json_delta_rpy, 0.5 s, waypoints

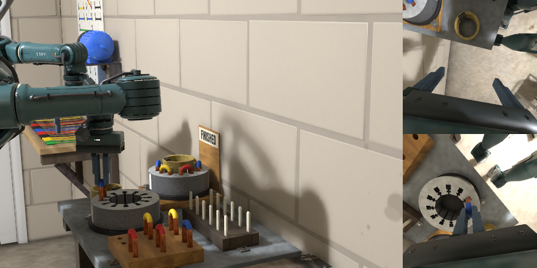R 339 -12 961, -1 0 -100, -87 49 1, 11. L 348 269 1047, 2 1 -100, -100 0 -2, 110. Base. Camera -1 -1438 1367, 39 90 -20, 92 -40 -2

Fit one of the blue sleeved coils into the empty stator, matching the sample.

{"right": {"position": {"x": 0.2, "y": 0.2, "z": -26.0}, "rotation": {"roll": 0.1, "pitch": 0.0, "yaw": 0.0}, "grip": 0.00}, "left": {"position": {"x": -0.1, "y": 0.3, "z": -0.2}}, "base": {"forward": 0.0, "left": 0.1, "turn_left": 0.0}}
